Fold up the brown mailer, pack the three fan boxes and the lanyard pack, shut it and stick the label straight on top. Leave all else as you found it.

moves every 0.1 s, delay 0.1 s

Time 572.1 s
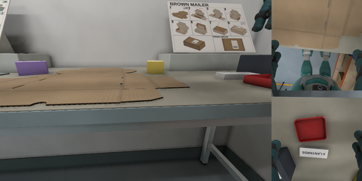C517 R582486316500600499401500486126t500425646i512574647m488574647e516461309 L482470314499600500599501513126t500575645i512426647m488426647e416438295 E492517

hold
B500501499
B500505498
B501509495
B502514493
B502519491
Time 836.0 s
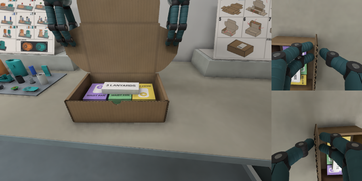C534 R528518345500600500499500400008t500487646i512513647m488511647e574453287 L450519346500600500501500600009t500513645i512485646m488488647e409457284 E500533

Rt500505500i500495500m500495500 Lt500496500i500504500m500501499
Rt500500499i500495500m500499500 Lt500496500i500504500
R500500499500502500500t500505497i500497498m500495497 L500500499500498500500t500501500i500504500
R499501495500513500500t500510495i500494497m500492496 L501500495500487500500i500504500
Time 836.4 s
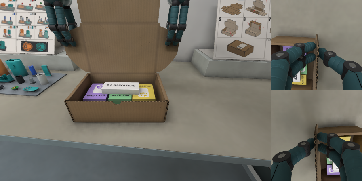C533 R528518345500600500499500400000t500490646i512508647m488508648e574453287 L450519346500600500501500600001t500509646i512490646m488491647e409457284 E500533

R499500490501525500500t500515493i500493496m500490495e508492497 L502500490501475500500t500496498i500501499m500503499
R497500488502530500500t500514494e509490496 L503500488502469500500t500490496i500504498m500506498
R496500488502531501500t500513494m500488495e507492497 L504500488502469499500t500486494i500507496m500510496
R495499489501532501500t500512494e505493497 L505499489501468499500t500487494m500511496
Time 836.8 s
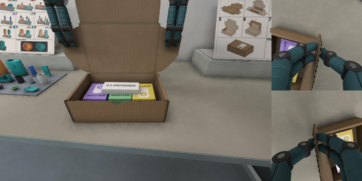C534 R528518342500600502469502405000t500492645i512506646m488508647e577450286 L450519343500600502471498596000t500509645i512493646m488491646e406457283 E500533

R493499490501532501500e502493498 L507499490501468498500
R491500491501532502500e500494499 L509499491501468498500t500487494i500505498
R490499492501531502500e499494499 L510499492502469498500
R489499493502531502500e497494499 L511499494502469498500
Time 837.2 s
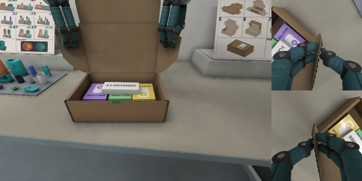C534 R526518338501600504434503425000t500492645i512506646m488508647e579447284 L452519339500600504435497576000t500509645i512495645m488491646e403455281 E500533

R489500494502532502500e495495500 L511499495501469498500
R488500496501532502500e494495500 L512499496501469498500
R488500497501531503500e493495501 L513500497502468497500
R488500498502531503500 L513500498502468497500
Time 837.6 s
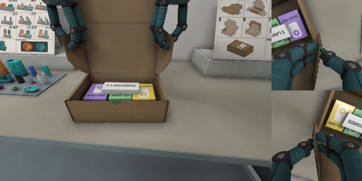C533 R521518335500600506405502469000t500491645i512506646m488507647e577445284 L456519336500600506406498534000t500509645i512494645m488492646e403454281 E500533

R488500498503530503500 L512500499503470497500
R490503493506524503500 L510503494506476497500e497495497
R494507487511517502500 L507507488511484498500
R498512480517509501500 L503512481517492499500
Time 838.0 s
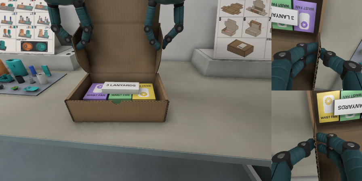C534 R517518334500599511401499511000t500491645i512506646m488507647e575442284 L460519334500599511400501491000t500509645i512494645m488492646e403453281 E500533

R500517476520503500500 L501517477521497499500
R500521475522500500500 L500521477523499499500
R501524477522500500500 L500523479523500500500
R501527480522500500500 L500526481522501500500
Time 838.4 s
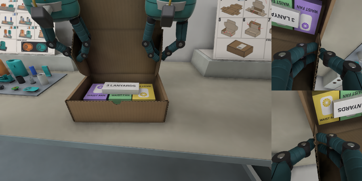C533 R516524325501592539402494517000t500492645i512506646m488507647e579438281 L461525326500592539401506484000t500508645i512494645m488492646e394453276 E500533

R501528483522500500500 L500528484522501500500
R501530487522500500500 L500530487523500500500
R501529491521500500500e478536513 L500528490521500500500
R500519495513501500500 L501519494513500500500
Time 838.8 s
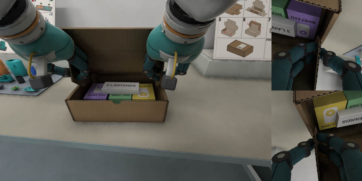C533 R516533318501577564402489514000t500492645i512506646m488507647e575446285 L461534319501577563401511488000t500508645i512494645m488492646e391465275 E500533

hold
hold
hold
Rt500510495i500495498m500491496 Lt500490496i500505498m500507497
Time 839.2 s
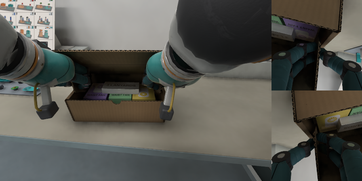C533 R516539316500566575402487512000t500492645i512506646m488507647e571452287 L461539317501566575401514490000t500508645i512494646m488493646e392472275 E500533

Rt500504498i500498499m500496498 Lt500496498i500502499m500503499
Rt500499500i500501500m500501500 Lt500501500i500499500m500499500
Rt500498500i500502500m500502500 Lt500502500i500498500m500498500
Rt500497500i500504500m500503500 Lt500503500i500496500m500497500
R500500502500500500500t500497500i500505500m500504500 Lt500503499i500495500m500496500
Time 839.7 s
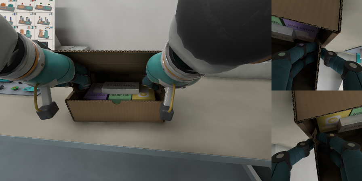C533 R516539316501566575402487513001t500489646i512507646m488509647e571452287 L461540317501566575401513490001t500511646i512493646m488491646e392472275 E500533

R500500501t500489499i500511500m500511500 Lt500510499i500489500m500489500
Rt500489499i500510500 Lt500511499i500490500
Rt500490499i500508501 Lt500510500i500492501
Rt500497500 Lt500504500m500497501
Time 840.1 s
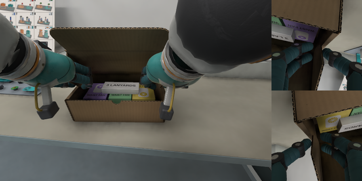C534 R516539316501566575402487513019t500480645i512516646m488517646e571452287 L461540317501566575401513490019t500520645i512484646m488483646e392472275 E500533

Rt500501500 Lt500499501
Rt500503501i500501500m500501500
Lt500498500
hold
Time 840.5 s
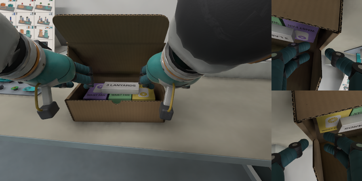C534 R516539316501566575402487513026t500477645i512520647m488520646e571452287 L461540317501566575401513490026t500523646i512480646m488480647e392472275 E500533

R500500499 L500500499
R501497491497499498500 L499497492498501501500
R503493482494497497500 L498494484495503503500
R507491477493496496500 L496492480493504504500
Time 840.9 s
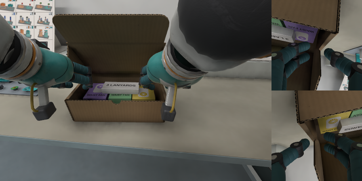C534 R516538314501568573401489512025t500479646i512520647m488520647e571451287 L461539314501568573401512491025t500522645i512480646m488480647e392472275 E500533

R512492478493496496500 L494493479493504504500
R524495485495497497500 L483495485495502503500e485484488
R536498494 L471497492497501502500e476484478
R542497500498498499500 L465499497e470486470
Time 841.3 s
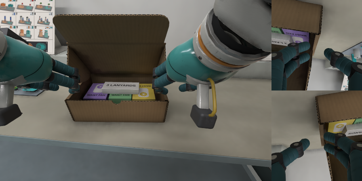C534 R524536306501574567400494507025t500479646i512520647m488520647e577445284 L455536307501574568400506494025t500522645i512480646m488480647e388466272 E500533

R541493502496495498500 L462500498e469487466
R531480505491487494500 L462500500
R518469507486478491500e526447460 L464500500
R507464508486476491500 L476499500
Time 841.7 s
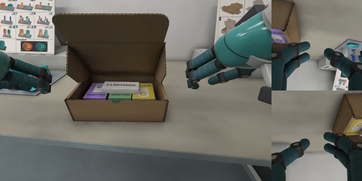C534 R539530307496580560400501493025t500479646i512520647m488520647e596436274 L440536307501574567400506495025t500522645i512480646m488480647e375460258 E500533

R502468507487478492500e495450469 L490501500
R501472507487480492500e484456476
R500472509488482493500e487467481
R500473508489483493500e500489489 L500500500
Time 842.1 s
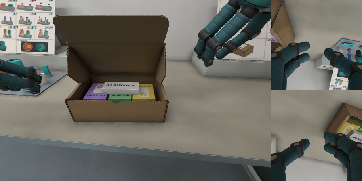C534 R540517309490591541408508462025t500479646i512520647m488520647e595415260 L435536307501574567400506495025t500522645i512480646m488480647e371458252 E500533

R501475506489482493500e512505497
R502470507487478492500e516515503
R502465508484474490500e505514509 Le499501500
R501461508482472489500e491507513
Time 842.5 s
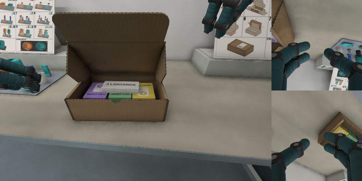C533 R541504313492597521424508435025t500479646i512520647m488520647e598414257 L435535307501574567400506495025t500522645i512480646m488480647e371457252 E500533

R499461507483472490500e479500515
R499477504489481493500
hold
R501499500499499499500
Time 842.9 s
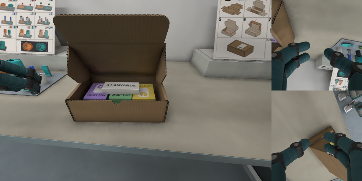C534 R542492315500600500449500414025t500479646i512520647m488520647e593416262 L435536307501574567400506494025t500522645i512480646m488480647e371458252 E500533

R501500500
hold
hold
hold
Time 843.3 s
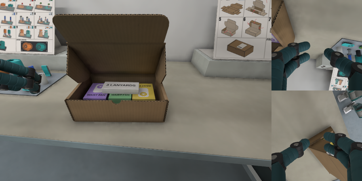C534 R542492315500600500449500414025t500479646i512520647m488520647e593416263 L435536307501574567400506494025t500522645i512480646m488480647e371458252 E500533

R500500500
L501500500
hold
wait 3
Le497508496
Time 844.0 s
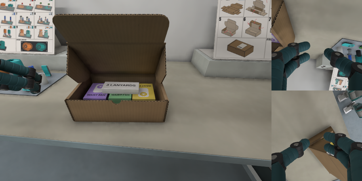C534 R542492315500600500449500414025t500479646i512520647m488520647e593416263 L436536307501574567400506494025t500522645i512480646m488480647e371458252 E500533

Le494515493
Le494517492
L500501500e493517492
Le495517492
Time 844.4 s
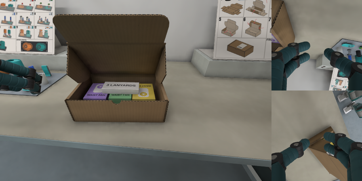C534 R542492315500600500449500414025t500479646i512520647m488520647e593416263 L436536307501574567400506495025t500522645i512480646m488480647e369463250 E500533

Le495518492
Le495518492
Le496518493
Rt500499500i500501500 Li500499500m500499500e497518493
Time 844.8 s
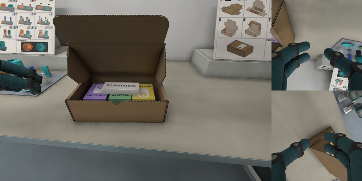C533 R542492315500600500449500414025t500479646i512520647m488520647e592416263 L436536307501574567400506495025t500522645i512480646m488480647e367471247 E500533

R486499504501496500500t500491500i500509500m500509500 L500500499503508497500t500509500i500490500m500490500e491510478
R464499510500490500500t500483500i500517500m500517500 L501502499508520493500t500517500i500482500m500482500
R448500514500486500500t500476500i500524500m500524500e458505524 L500502498512528490500
R444499516500485500500t500480500i500521500m500520500e454505521 L501500498513531490500
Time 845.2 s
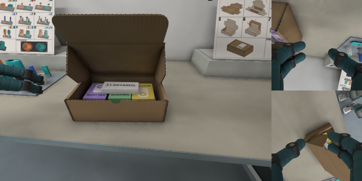C533 R532491318500600500457500410047t500467646i512531647m488531647e587417267 L437536307518568571402512514047t500533646i512469647m488469647e363474238 E500533

R446499516500485500500i500513500m500513500e453508519 L503500498513531490500t500504500
R450500515500485500500e455512517 L504502498512530490500
R453500514501486500500e457513514 L503503497511528491500
R453500513501487500500e456514511 L502503498511528491500
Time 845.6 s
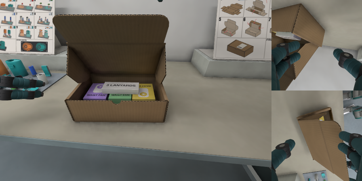C534 R509491324501600499478500402079t500451646i512547647m488547647e567421275 L439536306558550565420519557059t500539645i512462646m488462647e359468224 E500533

R450505513500487500500e451520510 L502503498512531490500e502548490
R456510513500488501500e455522507 L504501499514534488500
R474521508501492501500 L506501500515535488500
R491524504 L509502500514535488500
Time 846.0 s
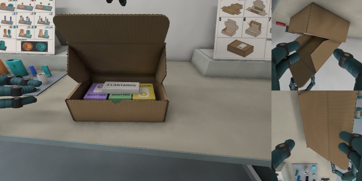C534 R490494330500600499496499400079t500451646i512547647m488547647e547429280 L441536305588528537458514589060t500539646i512462646m488462647e360487220 E500533

R499516501 L514503499513533489500
L518503500511527491500
L522505499506515495500
R500500500500500500500 L525507499502506499500
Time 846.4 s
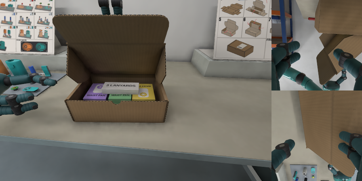C534 R489500330500600500498500400079t500451646i512547647m488548647e545432281 L447537304599511500500500600060t500539646i512462646m488462647e371504235 E500533

L525507499
L524507500
L522509500
L517511500
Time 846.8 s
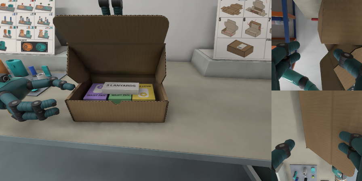C534 R489500330500600500498500400079t500451646i512547647m488548647e545433281 L457541304599510497503500600060t500539646i512462646m488462647e375509239 E500533

L509514499
L502514500
L499511499
hold
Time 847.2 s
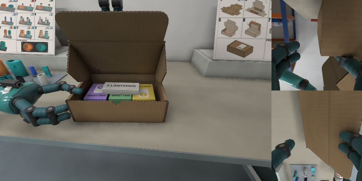C533 R489500330500600500498500400079t500451646i512547647m488548647e545433281 L461544304599510498503497600059t500538645i512462646m488462647e378512241 E500533

L499510499
hold
hold
Lt500501500
R500498502
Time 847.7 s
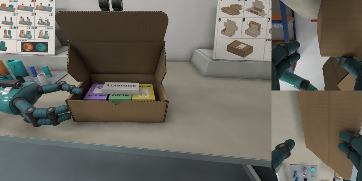C533 R489500331500600500498500400079t500451646i512547647m488548647e545433282 L461544304599510498503496600059t500539645i512462646m488462647e378512241 E500533

R499497502
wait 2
R500500501
Lt500501501
R500506494 L499508499
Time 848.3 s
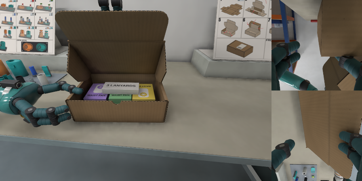C533 R489500331500600500498500400079t500451646i512547647m488548647e545433282 L461544304599510498503496600060t500539645i512462646m488462647e378512241 E500533

R500513485 L499507499
R500516480 L499506499
R500517479e508493498
R500519481i500501500e506495499
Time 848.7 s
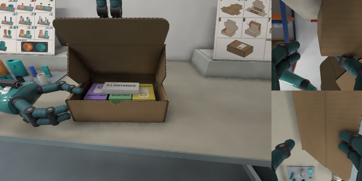C533 R489504325500600500498500400079t500451646i512547647m488547647e548432282 L461544304599511498503496600060t500540646i512462646m488462647e377512240 E500533

R500521483e504499500 L499507500496500500500
R500523484500500500500e503501501
R500524485502500500500i500502500m500502500
R500529489508500499500i500505500 Lt500501500
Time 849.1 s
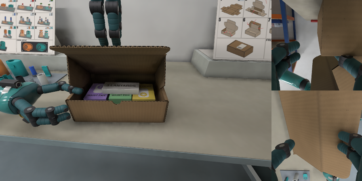C533 R489512317500600501498501400077t500451646i512545647m488545647e550430281 L461544304599511498503497600059t500539646i512462646m488462647e378512240 E500533

R500529494515500499500m500505500
R500527502520500499500i500506500m500505500 Lt500502499
R501525510523500500500i500502500m500504500e476484488
R500517516525500500500i500499500
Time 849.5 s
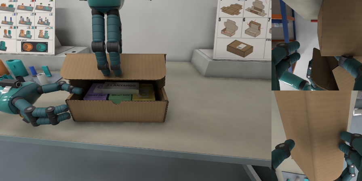C533 R489523315501598519497519402081t500451646i512549647m488549646e548427280 L461544304599510498503497600059t500539646i512462646m488462647e377512241 E500533

R500510518525500499500
R500504513517500500500m500499500 L499507500
R500502507508500500500i500498500m500498500
Ri500497500 Lt500501501
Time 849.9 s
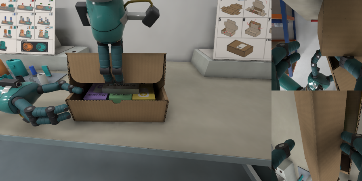C533 R489527321502588547498547412082t500451646i512550646m488551646e536422274 L461544304599510498503497600060t500540645i512462646m488462647e378512241 E500533

Rm500497500
Ri500497501m500497501
R500499503495500500500m500497501
R500498503485500500500i500497501m500497501
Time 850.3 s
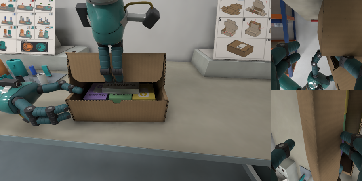C533 R489527321501587550498550413081t500451646i512549646m488550646e535421274 L461544304599510498503497600061t500540646i512462646m488462647e377512241 E500533

R500500504477500500500m500497500 Lt500499500
R500505506474500500500m500497500
R500508507474500501500m500497500 L496504499
R500509507474500501500m500497500e505542517 L491498499
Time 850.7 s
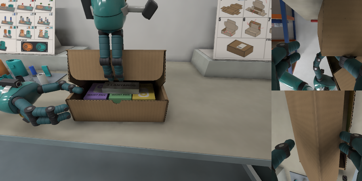C533 R489528322502597524497524403080t500451646i512548647m488548647e545430281 L461544304599510498503497600060t500540646i512462646m488462647e377512241 E500533

R500508506480500501500 L486496499
R499504503490499501500 L480498500
Ri500498500 L483505500t500499500
L491511500
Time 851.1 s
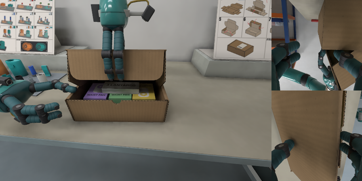C534 R489530323500600497497497400081t500450646i512548647m488548647e546443285 L456542304599511498503499600060t500540646i512462646m488462647e375510239 E500533

L497512500
Rt500502499 L498512499
R499502501499500500500t500503499m500497500
L498511499
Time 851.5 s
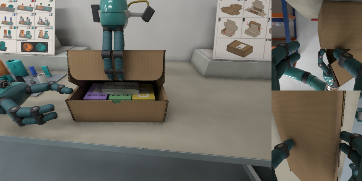C533 R489530323500600496497496400082t500449646i512548647m488548647e546444286 L454544304600509497503497600059t500539646i512462646m488462647e376511240 E500533

hold
R499504499503500500500t500504500 L498509499
R499510496509500500500i500498499 L498506499t500501500
R499514494511500500500t500504501m500497500 L498505499
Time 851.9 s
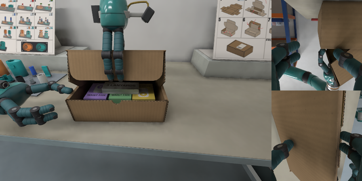C533 R489531322500600497497497400081t500449645i512548647m488548647e546443286 L454544304600509497503496600059t500539646i512462646m488462647e376511240 E500533

R500514492510500500500 L498505500
R500514491t500504501i500498500 Lt500500499
R499514491e496500499
R499512492494500500500e498508503
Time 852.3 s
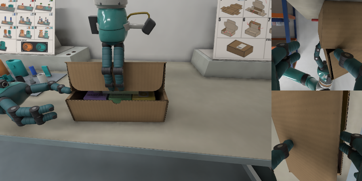C533 R489536320500599512497512401082t500449645i512548646m488548647e546438284 L454543304600509497503498600060t500540646i512462646m488462647e376511240 E500533

R499508495487499500500t500506501e502518506 Lt500499500
R500506498483499500500t500507501i500498501m500496500
R500506502482500500500t500508501
R499507502485500500500
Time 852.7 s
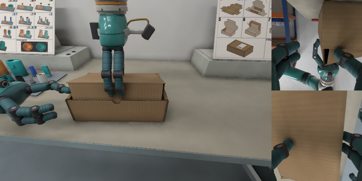C533 R489538318500600502497502400082t500448645i512548646m488548647e546443286 L454543304600509497503498600060t500540645i512462646m488462647e376511240 E500533

hold
Ri500499500m500497500
Rt500503500m500501500
Rt500502500m500503500
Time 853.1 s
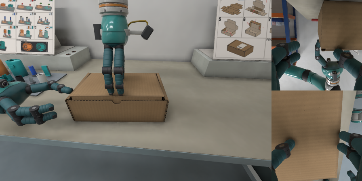C533 R489539318500599488497488401077t500452646i512547647m488545647e545450287 L454543304600509497503498600059t500539645i512462646m488462647e376511239 E500533

R500499498502500500500
R500493499509500500500
R500490505513500500500t500501500 L495502499
R499494512511500500500t500498500 L491496499
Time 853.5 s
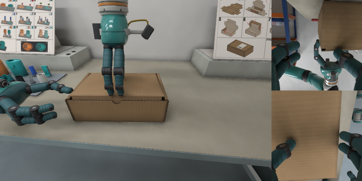C533 R489538318500600494497494400077t500453646i512548647m488548647e546446286 L454543304600509497503498600060t500539645i512462646m488462647e376511239 E500533

R500503513507500500500e495495498 L486489500
R500509507504500500500 L482482501
R500513501 L478480500
R500514500501500500500 L476478500
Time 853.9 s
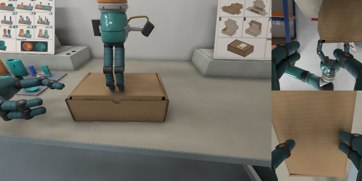C534 R489537322500600506497506400079t500452646i512548647m488548647e545442285 L448539304599511498502500600059t500539645i512462646m488462647e373507238 E500533

R500512500 L481483500
R500507500 L491493500
hold
L500501500
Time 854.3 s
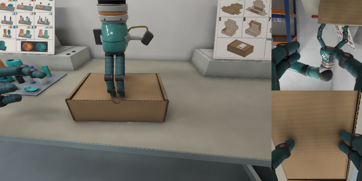C533 R489541322500600507497507400080t500452646i512548647m488548647e544445286 L441532304599511498502500600059t500539645i512462646m488462647e370501236 E500533

hold
R500496500t500508500i500492500m500491500 L498499501495494503500t500492500i500508500m500509500
R500485499t500511500i500488500m500488500 L494496502485483509500t500488500i500512500m500512500
R502469497501503500500t500511500i500488500m500488500e507477494 L490493502478475513500t500498500i500501500m500501500
